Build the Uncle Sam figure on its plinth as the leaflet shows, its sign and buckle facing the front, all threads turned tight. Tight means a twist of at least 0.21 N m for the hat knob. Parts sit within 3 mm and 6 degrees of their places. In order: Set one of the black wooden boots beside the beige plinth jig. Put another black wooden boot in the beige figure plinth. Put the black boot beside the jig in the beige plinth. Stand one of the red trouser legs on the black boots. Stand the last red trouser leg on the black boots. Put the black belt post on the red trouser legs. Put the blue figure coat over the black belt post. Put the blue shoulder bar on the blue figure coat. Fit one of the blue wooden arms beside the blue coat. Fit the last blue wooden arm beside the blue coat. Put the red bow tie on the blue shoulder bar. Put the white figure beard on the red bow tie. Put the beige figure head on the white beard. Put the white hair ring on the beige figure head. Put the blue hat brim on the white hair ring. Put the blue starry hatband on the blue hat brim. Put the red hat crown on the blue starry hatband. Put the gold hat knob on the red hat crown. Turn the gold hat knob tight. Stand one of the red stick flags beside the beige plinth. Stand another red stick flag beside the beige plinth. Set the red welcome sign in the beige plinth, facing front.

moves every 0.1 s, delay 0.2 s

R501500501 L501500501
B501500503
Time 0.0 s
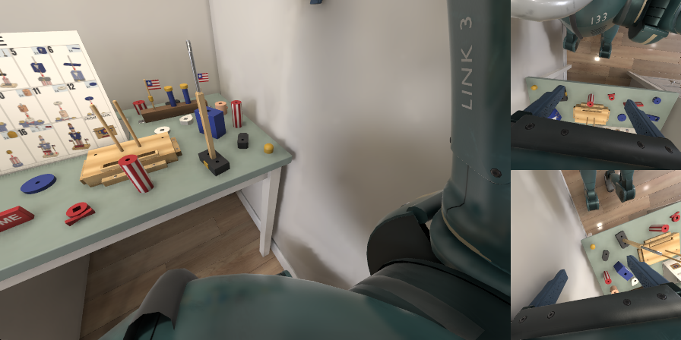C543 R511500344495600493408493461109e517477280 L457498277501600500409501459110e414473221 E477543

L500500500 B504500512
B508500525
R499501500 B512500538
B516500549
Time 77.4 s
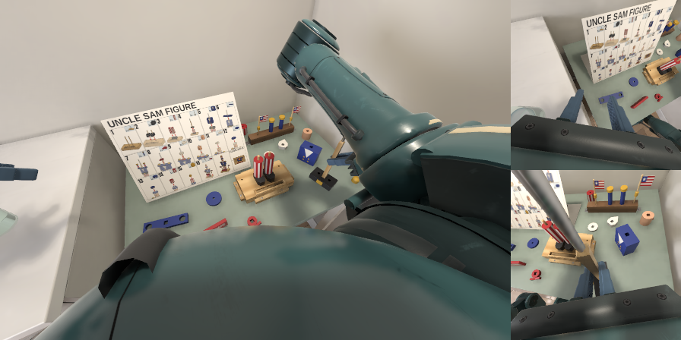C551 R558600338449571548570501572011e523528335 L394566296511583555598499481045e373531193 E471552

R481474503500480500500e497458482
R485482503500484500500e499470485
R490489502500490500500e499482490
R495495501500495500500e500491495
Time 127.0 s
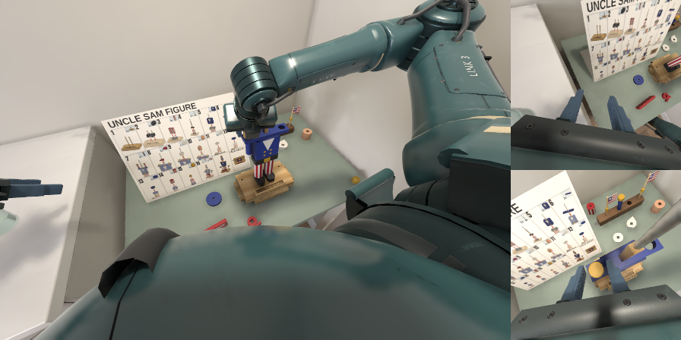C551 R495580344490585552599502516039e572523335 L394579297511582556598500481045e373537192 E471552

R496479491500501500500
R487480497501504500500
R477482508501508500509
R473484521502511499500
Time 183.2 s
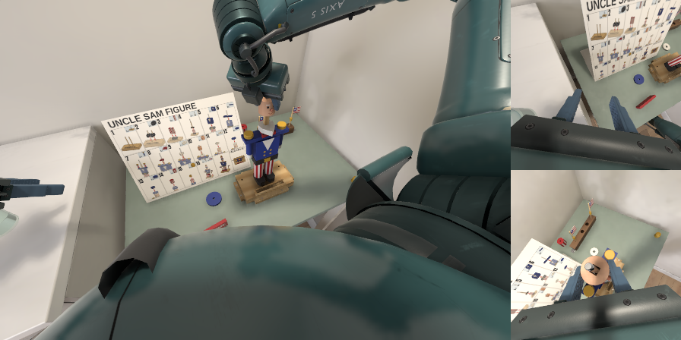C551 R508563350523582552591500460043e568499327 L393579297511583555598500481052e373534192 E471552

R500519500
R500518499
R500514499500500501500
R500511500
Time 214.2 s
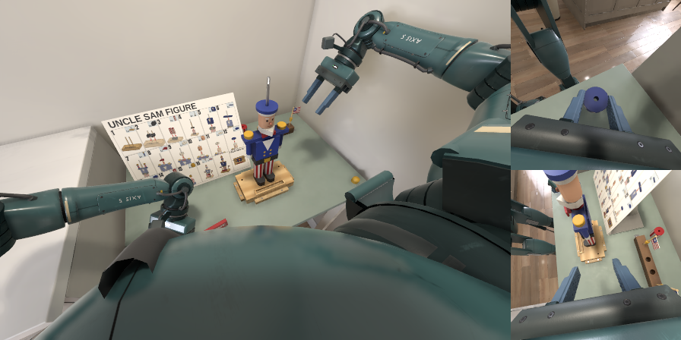C551 R543577372449583477458499591059e604535317 L440636274483571431403500524039e403559266 E471552

L521467521500478499500
L522468522500478499500
L521468522500478500500e500486503
L521468523500479500500e502485505
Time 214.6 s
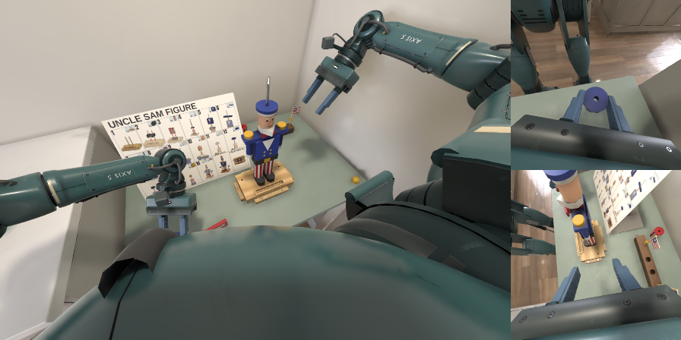C551 R543577372449583477458499591059e604535317 L449621282504571429400501495039e402554267 E471552

L521468524500479500500
L521468524500478500500
L521467523500478500500
L521467524500479499500
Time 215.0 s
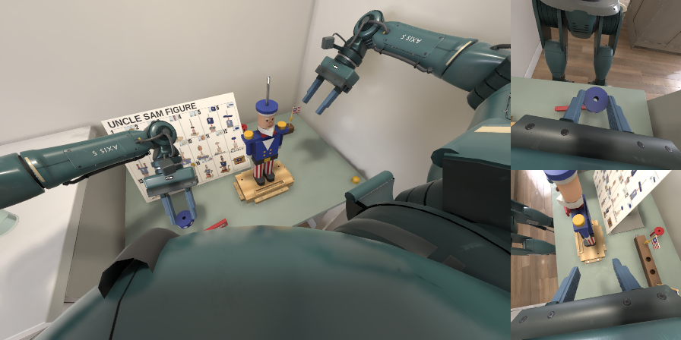C551 R543577372449583477458500591059e604535317 L457608292526571434407500464039e403548268 E471552

L520468524500479499500
L520467524500479500500
L519467524500478500500
Re500500500 L520467525501478500500e500482500
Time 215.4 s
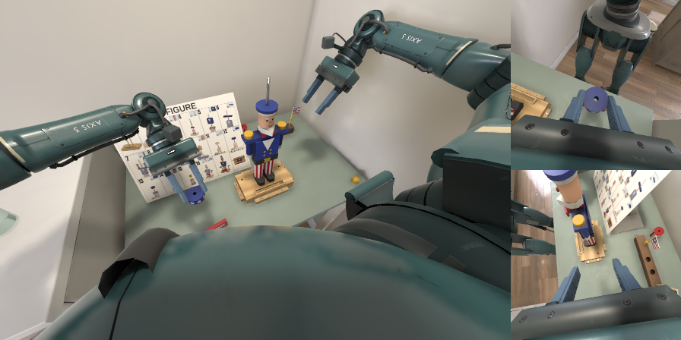C551 R543577372449583477458499591059e604535317 L466594302545570445422501437039e403544269 E471552

L519467525501478500500e501480501
L519466525500479499500
L518467525500479499500
L518467525500479500500
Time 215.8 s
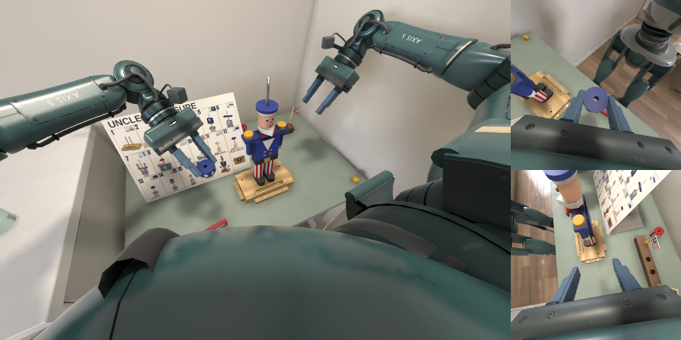C551 R543577372449583477458499591059e605535317 L474580313559571462446500416039e403536269 E471552

L518466525501478500500
L517466526501478500500
L516467526500478499500
L517467526500479499500
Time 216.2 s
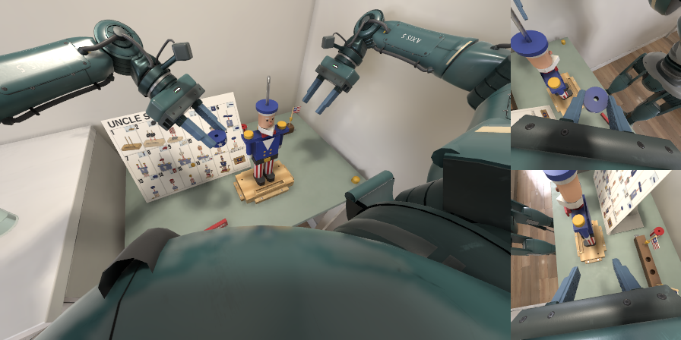C551 R543577372449583477458499591059e604535317 L481566324568571482474501403039e404529269 E471552

L518467525500479500500e512472500
L518467525500478500500
L518469525501478500500
L518474523501481500500
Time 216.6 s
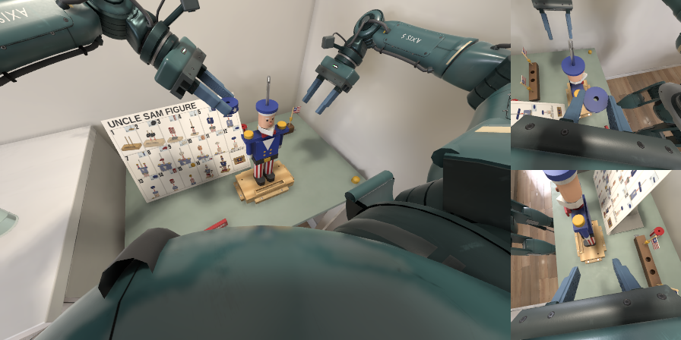C551 R543577372449583477458500591059e605535317 L488552335571571503504500400039e408519270 E471552

L518479520500485500500
L516489514
L513498508500497499500
L508501504
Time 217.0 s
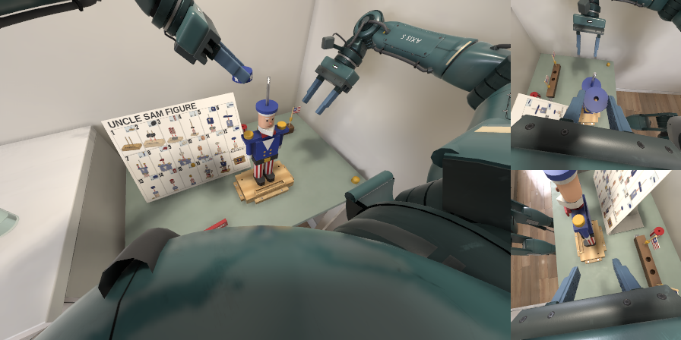C551 R543577372449583477458500591059e604535317 L496541344567571523531501405039e416509270 E471552

L504501502
L502500501
L502500500
hold
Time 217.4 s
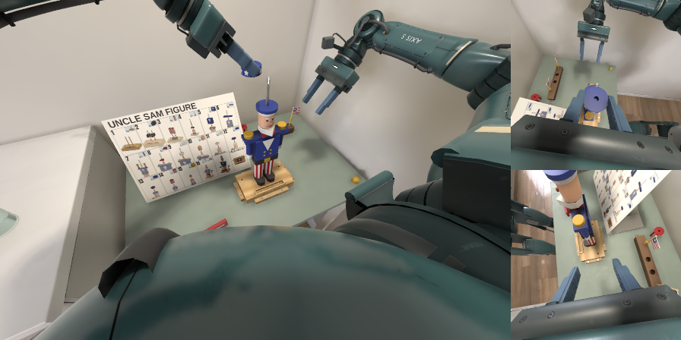C551 R543577372449583477458500591059e605535317 L500540347567570524534500406039e420509272 E471552

hold
hold
L508501503
L517502505
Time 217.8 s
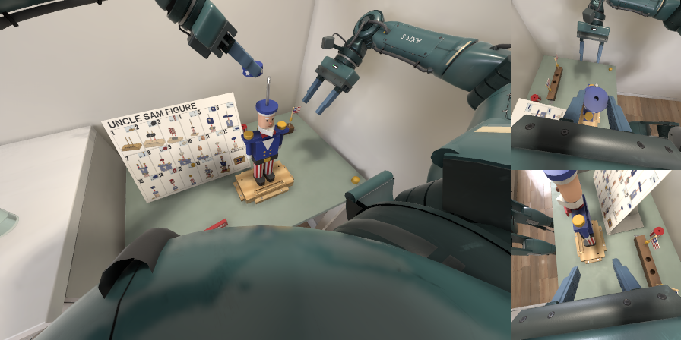C551 R543577372449583477458499591059e604535317 L500540347567570524534500406039e420509272 E471552

L522503507500500501500
L520504507
L513506505
L506508502
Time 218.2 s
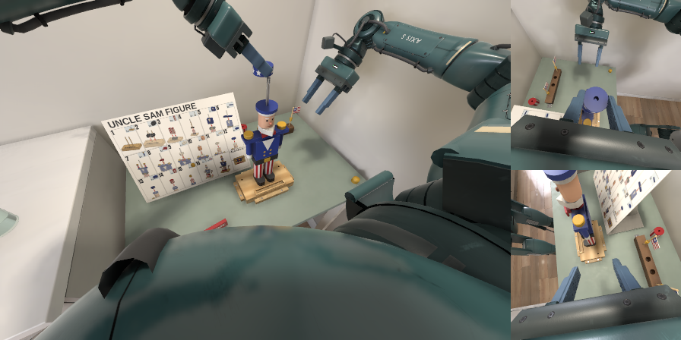C551 R543577372449583477458500591059e604535317 L507541349567571524534501406039e425510274 E471552

L501508501
L500507500
L500505500
hold
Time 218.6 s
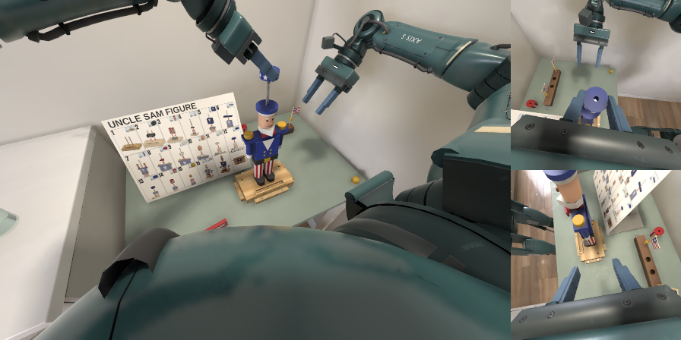C551 R543577372449583477458499591059e605535317 L509544350567571524534501406039e428511276 E471552

hold
hold
L500507500
L500515500
L500524500499500500500
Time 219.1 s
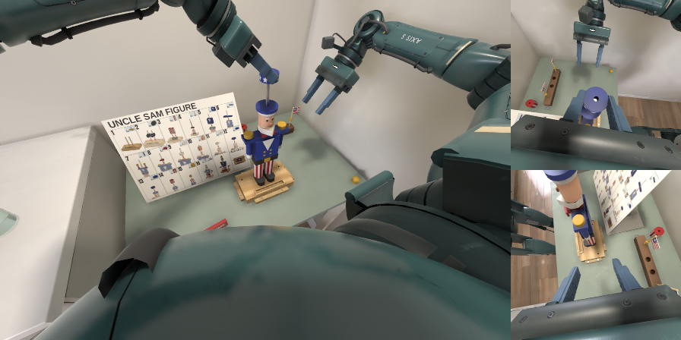C551 R543577372449583477458499591059e604535317 L509545350567571524534501406039e428512276 E471552

L500528500
L501526500
L500521500e498506501
L500515500
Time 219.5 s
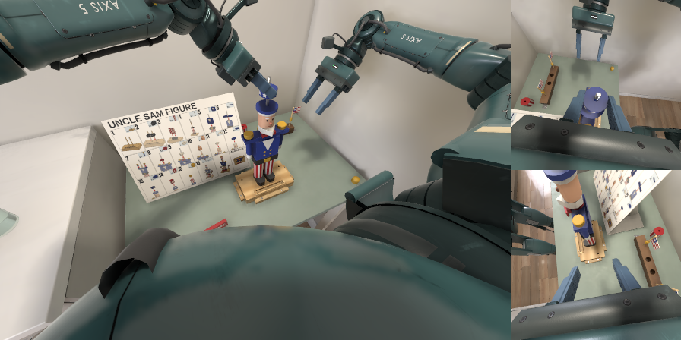C551 R543577372449583477458500591059e605535317 L509555350567571524534500406039e427516277 E471552

L500510500
L500505500500500499500
hold
hold
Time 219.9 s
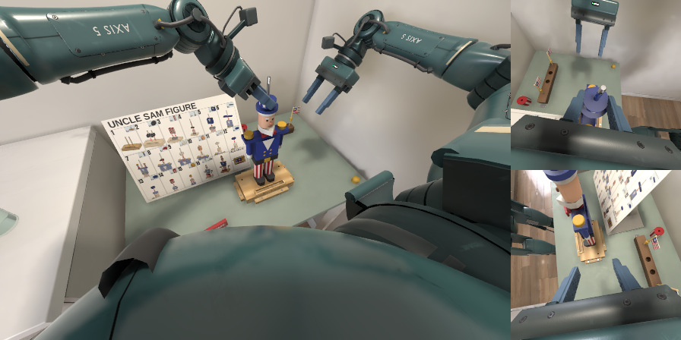C551 R543577372449583477458500591059e604535317 L509561350567571524534500406039e426518278 E471552

hold
L501500500500500500512
hold
L500500500
hold
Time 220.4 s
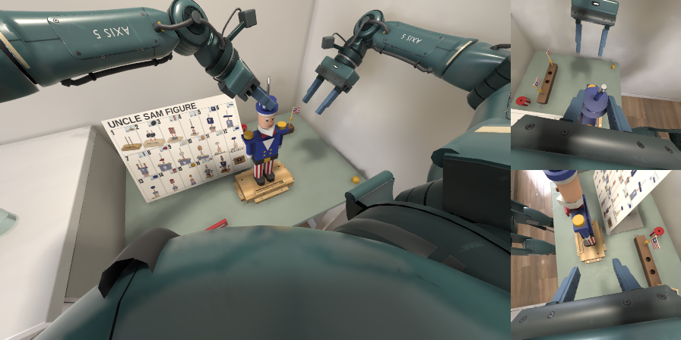C551 R543577372449583477458499591059e605535317 L510561350567570524534500406042e426518278 E471552

L496497499
L492491497
L487485495
L483483494
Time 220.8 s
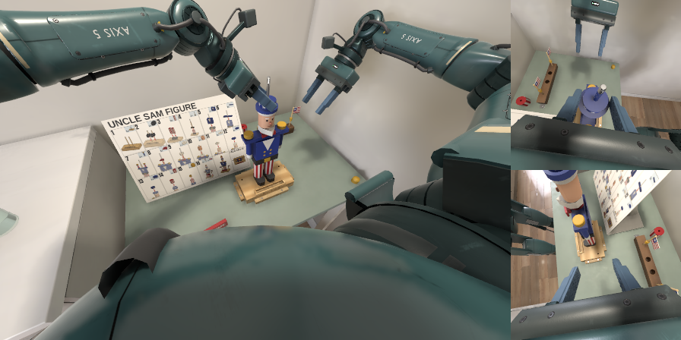C551 R543577372449583477458499591059e604535317 L509560350567570524534500406051e425518278 E471552

L477485492500500501500
L470491487499499501500
L461499482499497502500
L453506478499496502500
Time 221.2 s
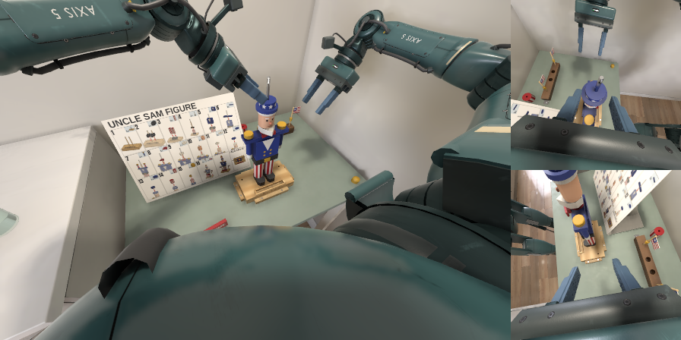C551 R543577372449583477458499591059e604535317 L502554347567570524534500406051e419515274 E471552

L449511476499495502500e459495470
L448514476499495503500e461496467
L449514476499495503500e464499466
L449515475498495503500e467502465
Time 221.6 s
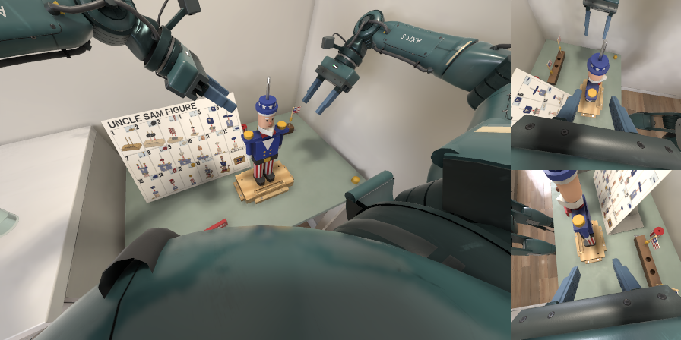C551 R543577372449583477458500591059e605535317 L484556338564572527539500408051e403512263 E471552

L448515475498495503500e469504463
L448514476499496503500e472505462
L449514476499496502500e474507461
L449514475498495502500
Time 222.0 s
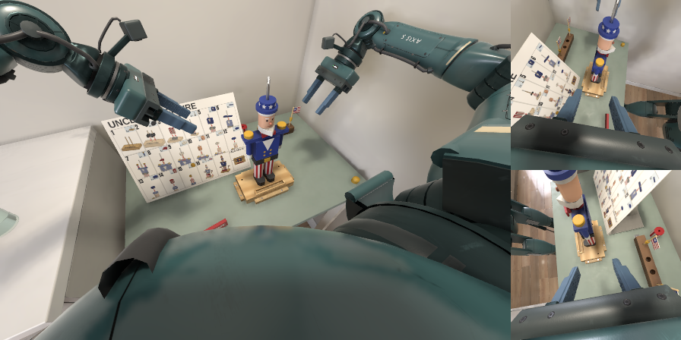C551 R543577372449583477458500591059e605535317 L462562328558575530546500411051e389513248 E471552

L449514475498495503500
L448514475498495503500
L449513476498495503500
L448513476498495503500e489510462
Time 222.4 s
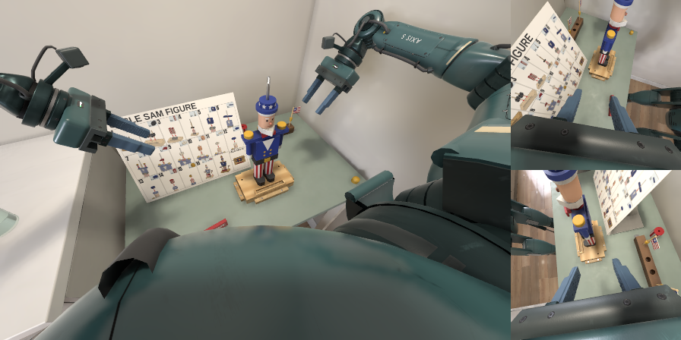C551 R543577372449583477458499591059e605535317 L441568317554578533552500415051e379516231 E471552

L448513475498496502500e491511462
L448512475498495502500e493512463
L450512476498495502500e496510467
L453511478498496503500
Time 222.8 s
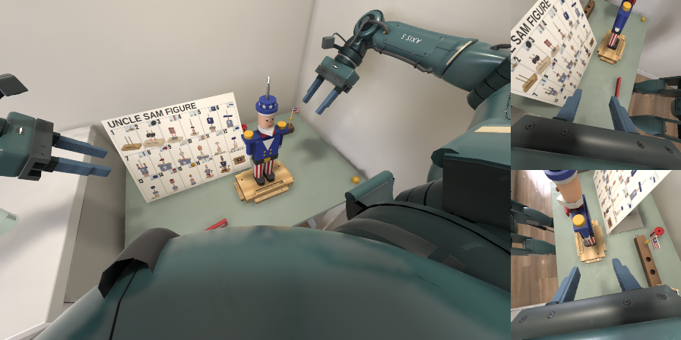C551 R543577372449583477458500591059e604535317 L419573307549580535558500418051e374521215 E471552

L461509482499497502500
L473506487
L484504493
L494501497
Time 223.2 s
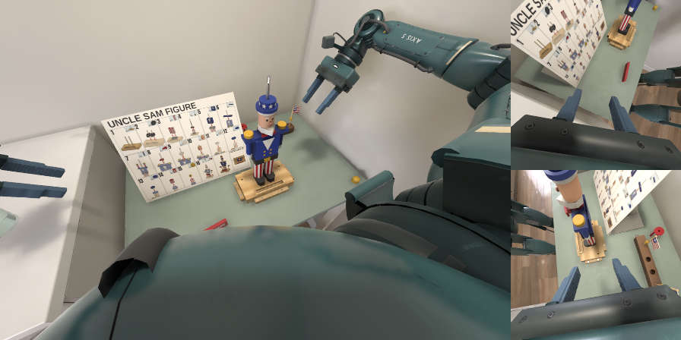C551 R543577372449583477458499591059e604535317 L400577297544582536563500422051e373526202 E471552

hold
hold
hold
R495493500500501500500 L500500501
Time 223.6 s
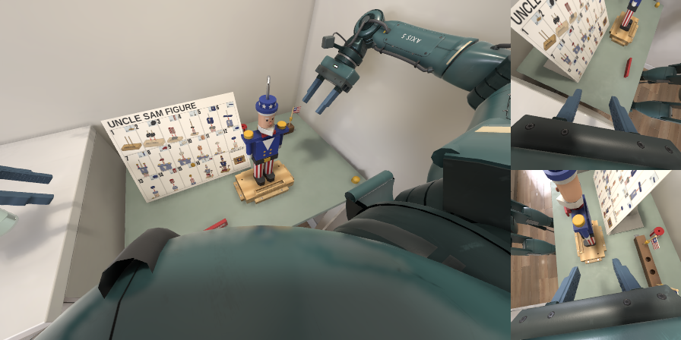C551 R543577372449583477458499591059e604535317 L396578295544582536563500422051e373527200 E471552

R490484501500503500500
R483475503500509500500
R479470504500515500500
R477466504500520500500
